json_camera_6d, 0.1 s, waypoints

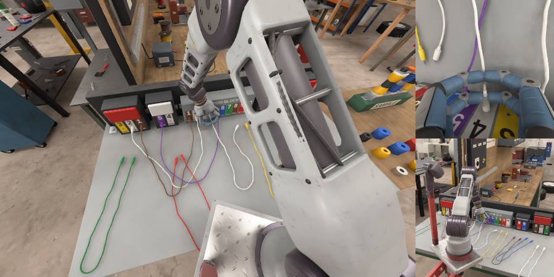R 22 -91 744, 35 50 79, -92 33 20, 0, tips 18 -7 131, 18 5 130, -18 11 129, -18 -10 129. Base. Head 16 55. Camera 594, 0 -57 -82
{"arm": {"position": [0.022, -0.091, 0.744], "rotation": [0.164, 0.796, -0.582, -0.922, 0.333, 0.196], "gripper": 0.000, "thumb": [0.018, -0.007, 0.131], "index": [0.018, 0.005, 0.130], "middle": [-0.018, 0.011, 0.129], "ring": [-0.018, -0.010, 0.129]}, "base": [0.000, 0.000, 0.000], "head": [0.282, 0.962]}

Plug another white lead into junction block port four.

{"arm": {"position": [0.020, -0.098, 0.747], "rotation": [0.163, 0.798, -0.580, -0.924, 0.330, 0.194], "gripper": 0.000, "thumb": [0.018, 0.011, 0.115], "index": [0.018, -0.022, 0.107], "middle": [-0.018, -0.015, 0.109], "ring": [-0.018, 0.016, 0.109]}, "base": [0.000, 0.001, 0.000], "head": [0.278, 0.960]}
